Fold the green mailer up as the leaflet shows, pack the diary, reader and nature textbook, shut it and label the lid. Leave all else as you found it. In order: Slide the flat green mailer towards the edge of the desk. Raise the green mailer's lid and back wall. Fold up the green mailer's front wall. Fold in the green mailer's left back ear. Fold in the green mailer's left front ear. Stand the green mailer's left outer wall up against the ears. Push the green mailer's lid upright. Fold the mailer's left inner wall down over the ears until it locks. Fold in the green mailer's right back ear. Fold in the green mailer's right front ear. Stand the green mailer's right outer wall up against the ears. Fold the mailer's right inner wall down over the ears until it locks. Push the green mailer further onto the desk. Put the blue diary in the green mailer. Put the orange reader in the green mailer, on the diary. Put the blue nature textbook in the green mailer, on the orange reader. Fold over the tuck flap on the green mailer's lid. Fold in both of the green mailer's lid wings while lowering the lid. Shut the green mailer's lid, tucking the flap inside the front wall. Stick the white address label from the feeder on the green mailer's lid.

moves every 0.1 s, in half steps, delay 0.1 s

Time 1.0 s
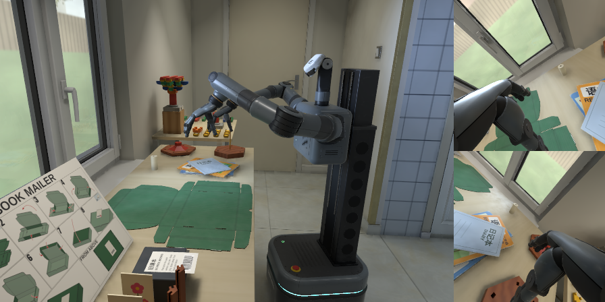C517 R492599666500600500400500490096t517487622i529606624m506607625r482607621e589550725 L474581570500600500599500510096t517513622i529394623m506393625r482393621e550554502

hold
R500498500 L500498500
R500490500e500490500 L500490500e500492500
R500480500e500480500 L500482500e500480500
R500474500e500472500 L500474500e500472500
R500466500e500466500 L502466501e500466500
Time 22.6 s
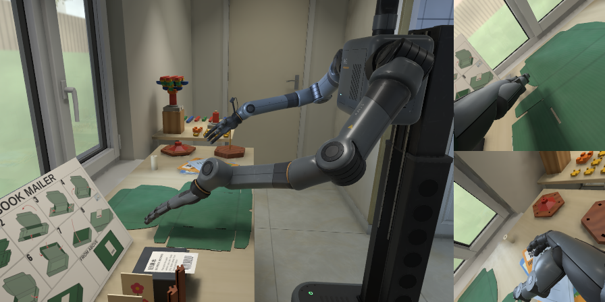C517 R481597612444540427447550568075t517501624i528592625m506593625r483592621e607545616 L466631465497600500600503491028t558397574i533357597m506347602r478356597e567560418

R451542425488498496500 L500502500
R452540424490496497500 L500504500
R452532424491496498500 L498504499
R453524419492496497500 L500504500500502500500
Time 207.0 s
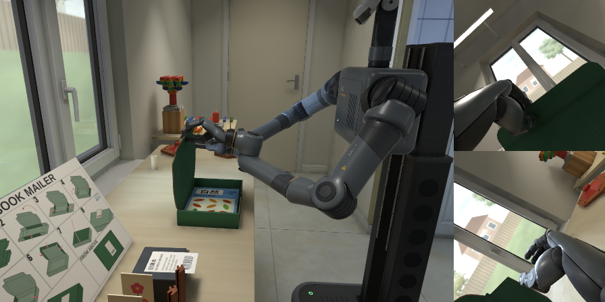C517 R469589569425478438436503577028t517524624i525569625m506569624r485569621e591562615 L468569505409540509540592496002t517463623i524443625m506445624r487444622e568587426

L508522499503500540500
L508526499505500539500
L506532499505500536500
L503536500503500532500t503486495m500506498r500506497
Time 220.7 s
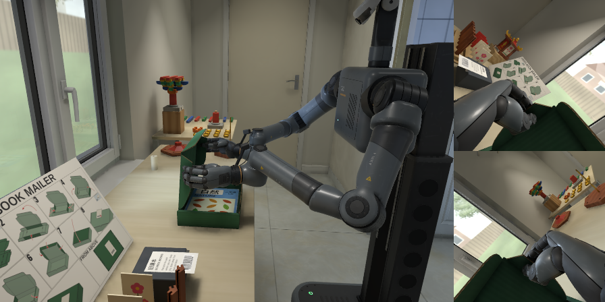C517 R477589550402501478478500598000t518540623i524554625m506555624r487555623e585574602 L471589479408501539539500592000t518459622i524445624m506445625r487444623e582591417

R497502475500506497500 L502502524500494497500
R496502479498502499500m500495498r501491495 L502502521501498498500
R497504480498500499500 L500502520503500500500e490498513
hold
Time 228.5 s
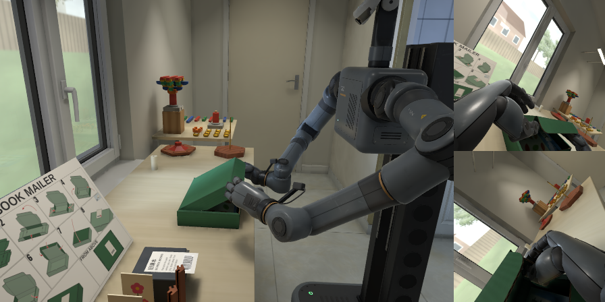C517 R503613546402493481481498598000t516539623i524554624m506555624r487548620e596583599 L515593456504526596592537486026t517474623i525432625m506432624r486432621e595538373

Rt504513496m500491495r500499500 L495488514494530515500
L496486515493530520500
L497484520492520524500
L498482526491508528500
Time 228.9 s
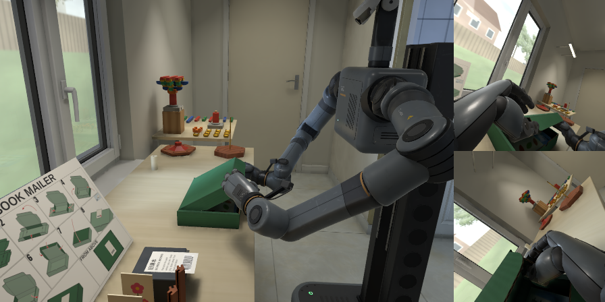C517 R503613546402494481481498598000t517539623i524554624m506555624r487547620e596583599 L515590459524534591578549461026t517474623i525432625m506432624r486432621e587540375

L501482531491498531500
L505484534491490531500
L503486535491484531500
L504488538491482531500
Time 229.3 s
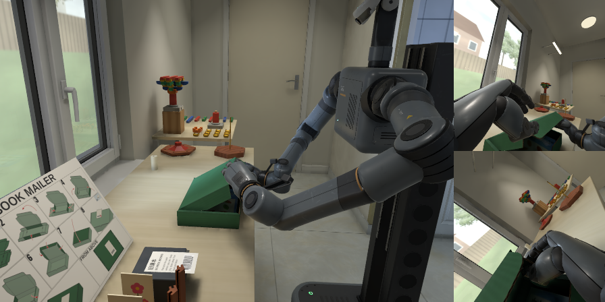C517 R503613546402493481481498598000t517539623i524554624m506555624r487547620e596583599 L515587465514544589568561459026t517474623i525432625m506432624r486432621e588540375

L506492542490480530500
L505496546490480530500e526528499
L505498549488480529500e528548506
L504500551487480528500
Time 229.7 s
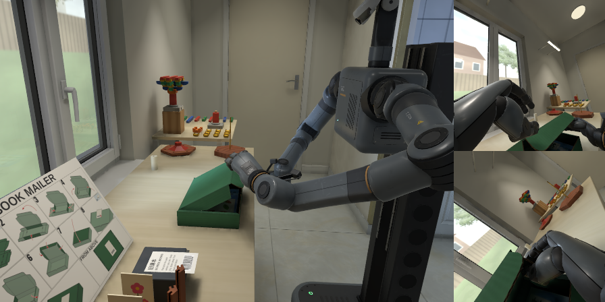C517 R503613546402493481481498598000t517539623i524554624m506555624r487547620e596583599 L515585476488552585556574463026t517474623i525432625m506432624r486432621e595547374

L504502551488480526500
L504502551488478526500
L506506552488478526500
L506510555486478525500
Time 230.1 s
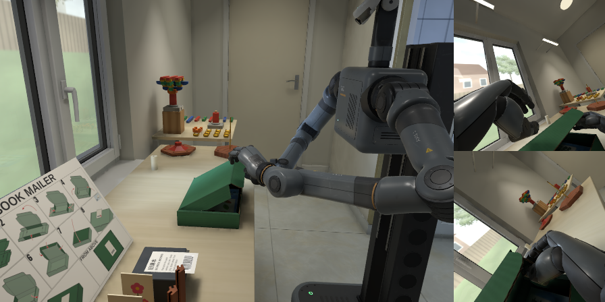C517 R503613546402493481481498598000t517539623i524554624m506555624r487547620e596583599 L515586486468555577548580464026t517474623i525432625m506432624r486432621e604564380

L506512562485478524500
L505518566485478524500
L502522567487480520500
L499522562488484516500
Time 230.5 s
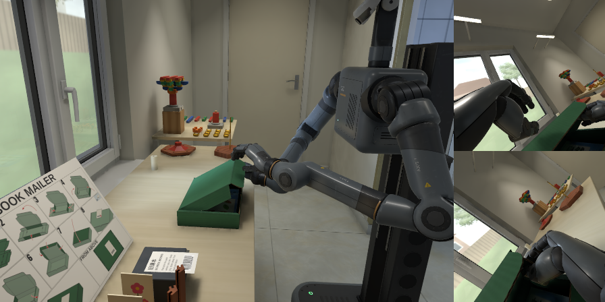C517 R503613546402494481481498598000t517539623i524554624m506555624r487547620e596583599 L516589499446554564539584462026t517474623i525432625m506432624r486432621e620590404

L494524541493490510500
L487524518498496503500
L486520505
L488512499
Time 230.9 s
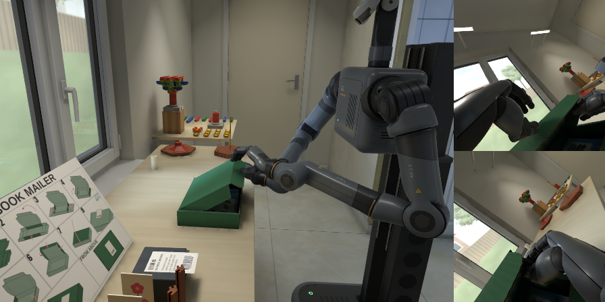C517 R503613546402493481481498598000t517539623i524554624m506555624r487547620e596583599 L514594508436553556535584460026t517474623i525432625m506432624r486432621e624597421

L494506498
L497504500t500502501
hold
Lt499503501
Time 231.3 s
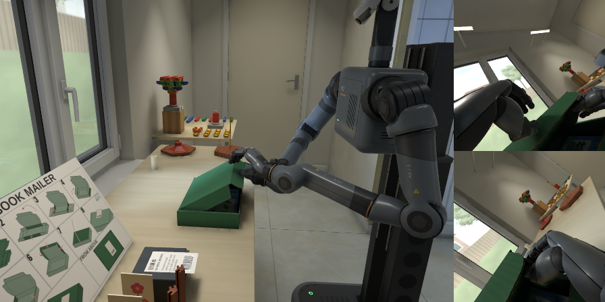C517 R503613546402493481481498598000t517539623i524554624m506555624r487547620e596583599 L513595508436553556535585460024t517473623i525432625m506432624r486432621e623597421

hold
Lt499504501
Rt503510497i500495498m500494497
Rt501503499i500498499m500498499 Lt499504501
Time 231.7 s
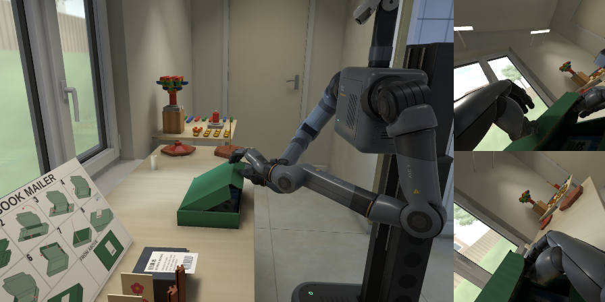C517 R503613546402493481481498598000t517539623i524554624m506555624r487547620e596583599 L513595508436553556535584460025t517473623i525432625m506432624r486432621e623597421

Rt500499500i500501500m500501500r500501500
Rt500499500i500501500m500501500r500502500 Lt499504501
Rt500498500i500502500m500502500r500503500
Rt500498500i500502500m500502500r500503500 Lt499504500
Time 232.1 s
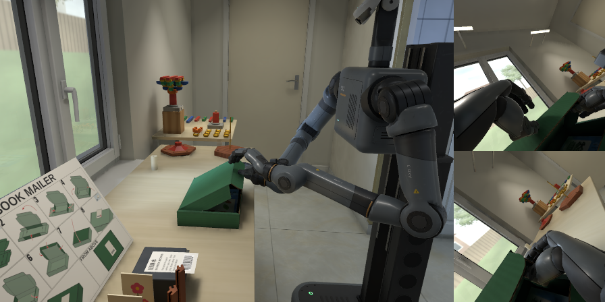C517 R504613546402494481481498598002t517537623i524555624m506557624r487548620e596583599 L513595508436553556535584460025t517474624i525432625m506432624r486432621e623597421

Rt500494500i501507500m500506500r499507500 Lt499505500
Rt500490500i501511500m500510500r499514501
Ri501510500r499511500
Rt500494500r499510500
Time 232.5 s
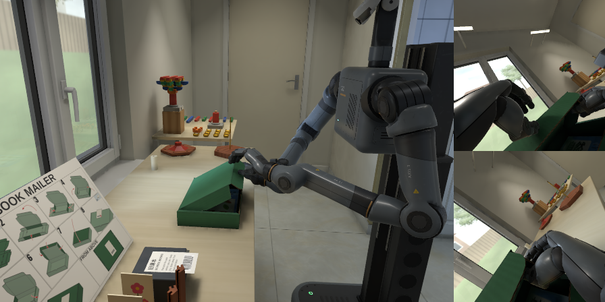C517 R503613546402494481481499598014t516532623i525561624m506562624r487556620e596583599 L513595508436553556535585460026t517474623i525432625m506432624r486432621e623597421

Rr499507500
Rm500501500 Lt498504501
hold
R499500502
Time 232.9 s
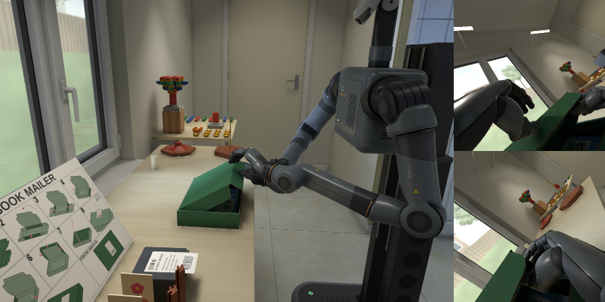C517 R503613546402494481481499598025t516526623i525568624m506568624r486567620e596583599 L513595508436553556535585460026t517474623i525432625m506432624r486432621e623597421

hold
R499500502 Lt498505500
R502500501
R515502504
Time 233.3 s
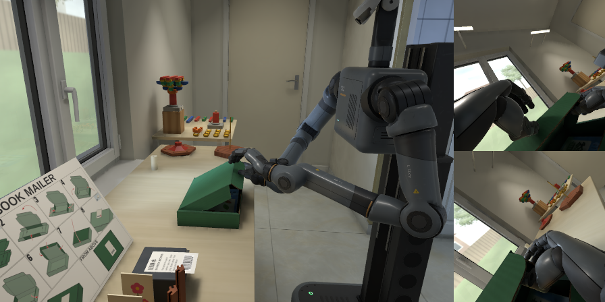C517 R503613547402494481481499598026t516526623i525568624m506568624r486568621e596583599 L513595508436553556535585460026t517474624i525432625m506432624r486432621e623597421

R530502507
R548504509
R562504514
R564504531e534480531
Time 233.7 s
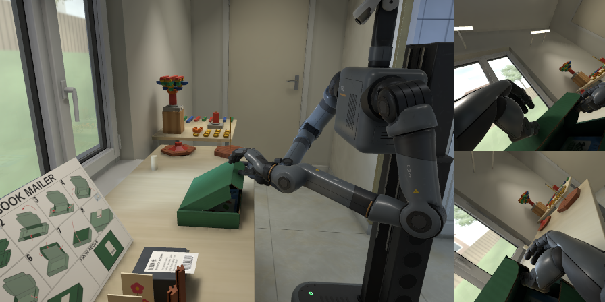C517 R510614548402494481481499598026t516526623i525568624m506568624r486568621e600582601 L513595508436553556535585460027t517475623i525432625m506432624r486432621e623597421

R558504546
R547504563500498503500 Lt499504501
R535500569500496503500
R511492556499488504500 Lt499503501
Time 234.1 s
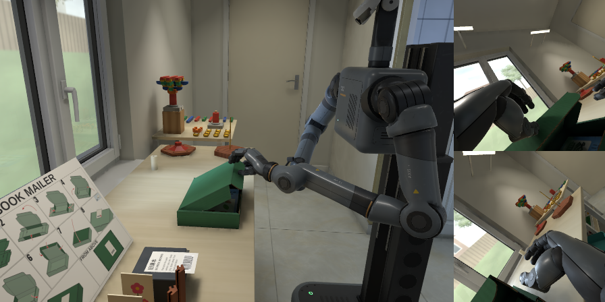C517 R523614558402493480480499598026t516526623i525568624m506568624r486568621e608576609 L513595508436553556535585460027t517475623i525432625m506432624r486432621e623597421

R486484535497478508500
R470478523496470509500
R464474515494466511500e484450528
R460476510496466509500
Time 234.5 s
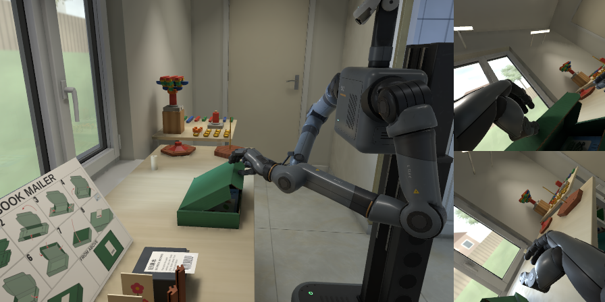C517 R522611567407488466466499594026t516526623i525568624m506568624r486568621e610565617 L513595508436553556535584460027t517475624i525432625m506432624r486432621e623597421

R460480507497466508500
R460484500498466506500
R460486497499466504500
R459486494499464504500
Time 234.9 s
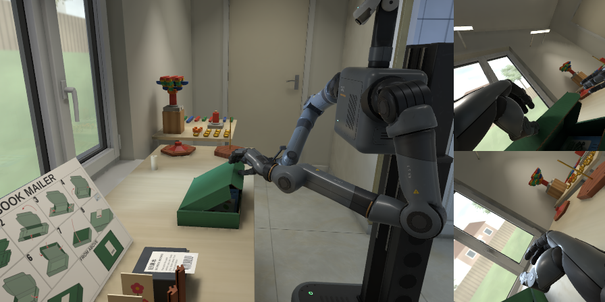C517 R512606567422481441440499580026t516526623i525568624m506568624r486568621e606556621 L513595508436553556535584460026t517475624i525432625m506432624r486432621e623597421

R459488494500464503500
R457490490503466502500
R457492487507466500500 Lt498503500
R456494485508466499500
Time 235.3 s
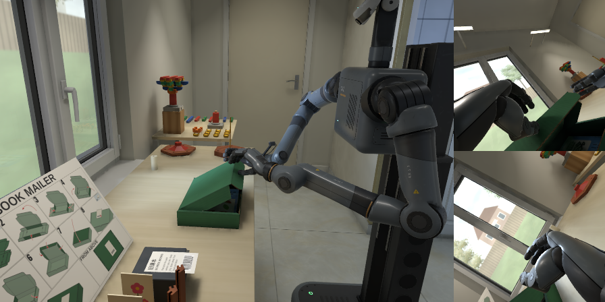C517 R504603564442480421420496560026t516526623i525568624m506568624r486568621e601553622 L513595508436553556535584460027t517475624i525432625m506432624r486432621e623597421

R456494485508466499500e462490494
R454496481510468497500
R454498478514468495500
R454498475516468495500
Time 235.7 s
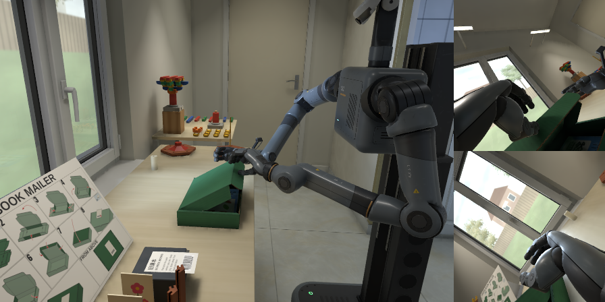C517 R496602561461485409409494540026t516526623i525568624m506568624r486568621e595552620 L513595508436553556535584460027t517475624i525432625m506432624r486432621e623597421

R455498473516470495500
R453502469519472494500
R453504467522474494500
R452504464525476494500
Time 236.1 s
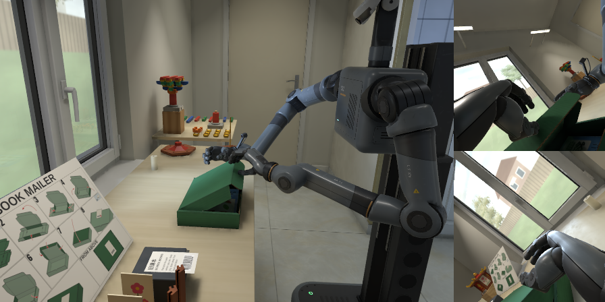C517 R487603554484499401402494517026t516526623i525568624m506568624r486568621e584551617 L513595508436553556535584460027t517475624i525432625m506432624r486432621e623597421

R453506459528478493500 Lt499502500
R453508457529480495500
R451510455529482495500
R452512451532486497500
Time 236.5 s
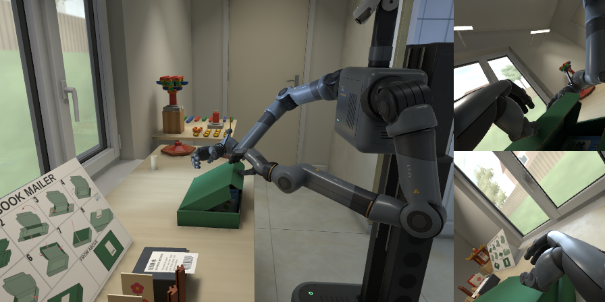C517 R476605544503522403400498496026t516526623i525568624m506568624r486568621e568547608 L513596508436553556535584460026t517475623i525432625m506432624r486432621e623597421

R453514447535490497500
R454516445535492497500
R453518442536494499500
R455524436536498502500
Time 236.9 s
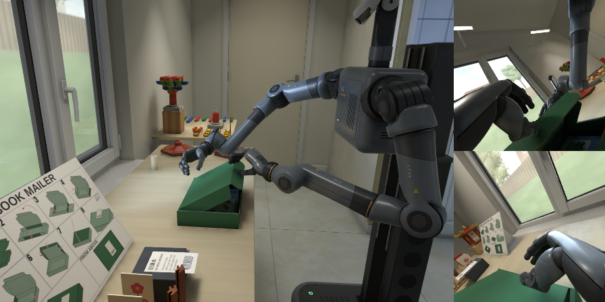C517 R467608534511543411401502488026t516526623i525568624m506568624r486568621e559544600 L513596508436553556535584460026t517475623i525432625m506432624r486432621e623597421

R456528432536502505500
R459532431535504507500
R462534434532504507500
R476538452524502505500
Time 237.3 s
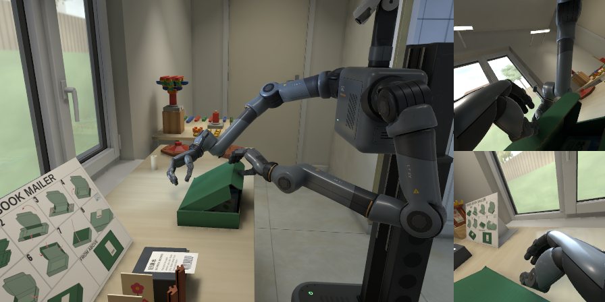C517 R457615520510566425401502489026t516526623i525568624m506568624r486568621e550542588 L513596508436553556535584460026t517475623i525432625m506432624r486432621e623597421

R489542474513502502500
R500544490
R507536498
R510522500 Lt499502501
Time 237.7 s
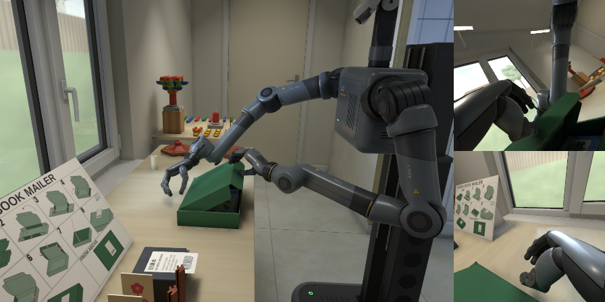C517 R454624513507575434401500490026t516526623i525568624m506568624r486568621e547546579 L513596508436553556535584460026t517475623i525432625m506432624r486432621e623597421

R508510499
hold
R506504499t500497500
R504504498t500496501 L497502500
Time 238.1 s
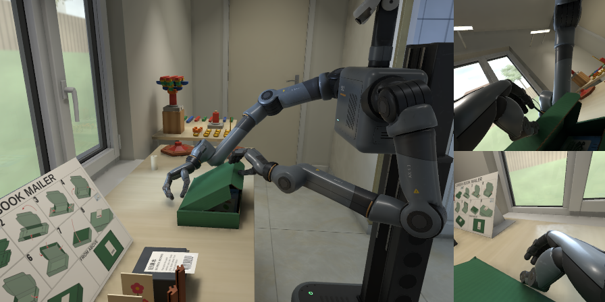C517 R455627513507574434400500490023t517528623i525568624m506568624r486568621e548549579 L513595508436553556535584460026t517474624i525432625m506432624r486432621e623597421

Rt499495501
Rt499494501
Rt499494501
Rt499493501 L493506502497500498500t499503500
Rt499492501 L490512503493500492500
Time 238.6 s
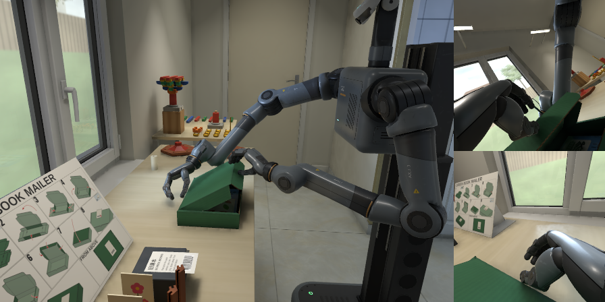C517 R455627513507574434400500490023t517529623i525568624m506568624r486568621e548548579 L513595508436553556535584460026t517474624i525432625m506432624r486432621e623597421

L488518503492500491500
Rt499492501 L488524503490500490500
Rt499491501 L488528503491500488500
L486530505493500490500t497504501
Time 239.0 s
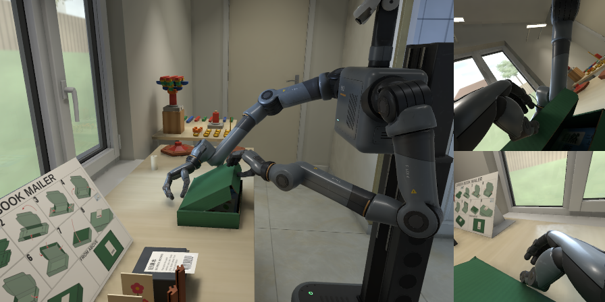C517 R455627513507575434400500490024t517528623i525568624m506568624r486568621e547548579 L512599508440561552541579455025t518474623i525432625m506432624r486432621e622598422

L485530504493500492500
Rt499490500 L482528504492500494500
L483526502494500495500t495501500
L486520502495500496500
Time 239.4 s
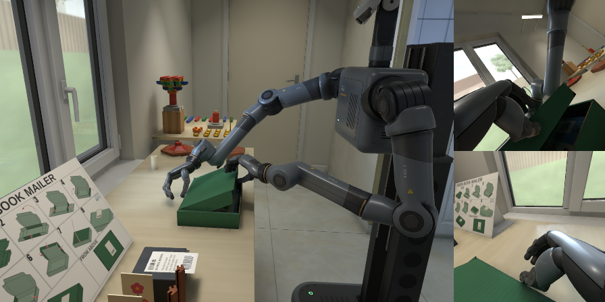C517 R455626513507575434400500490024t517527624i525568624m506568624r486568621e547548579 L510604508445568549546573450029t519478624i525432625m506432624r486432621e619598424

Lt495498499
Rt498490501 Lt495497499
Lt495496499
Lt497496499r500502500
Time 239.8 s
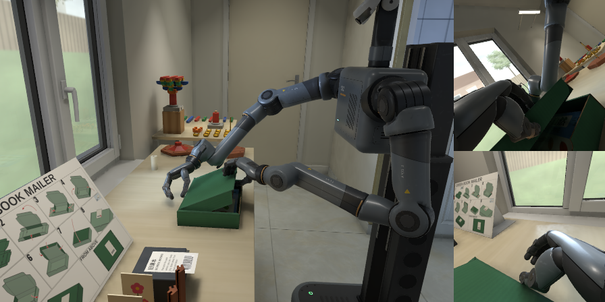C517 R455626513507574434400500490025t518526623i525568624m506568624r486568621e547548579 L509607509446570547548571449030t518478624i525432625m506432624r486432621e618599424

Lt500492499i500503500m500501500r500505500
Rt497491501 Lt500491498i500504499
L497502500
L499506502m500501500
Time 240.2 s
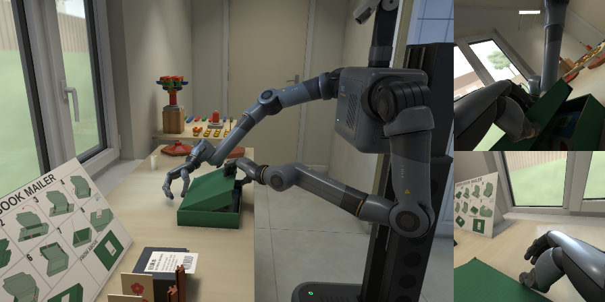C517 R455626513507575434400500490027t517525623i525568624m506568624r486568621e547548579 L509607508446570547548571449029t518477624i525432625m506432624r486435621e618599424

L499512502t499493499
L502520501500502500500t499494499
Rt498492500 L502526501
L502528501
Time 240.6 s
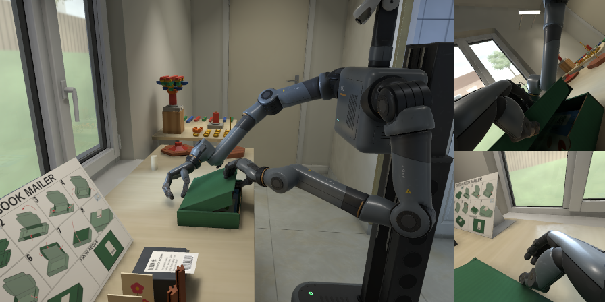C517 R455626513507575434400500490027t517525624i525568624m506568624r486568621e547548579 L509608508446570547548571449027t518476624i526431624m506433624r486437621e619598423

Rt498493500 L502528501
Rt498492501 L502528501
Rt498492501 L502528501
L499524502
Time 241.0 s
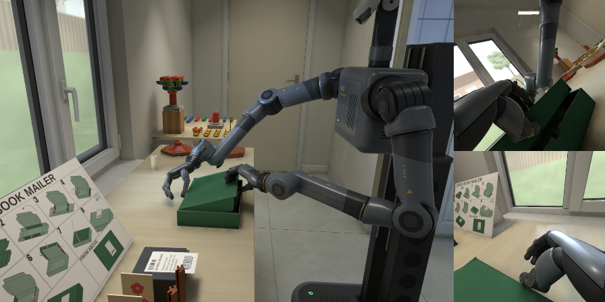C517 R455626513507575434400500490026t517525623i525568624m506568624r486568621e547548579 L511613508446570548548572449027t518476624i526431624m506433624r486437621e620598423

L499518502
L497510500
hold
hold
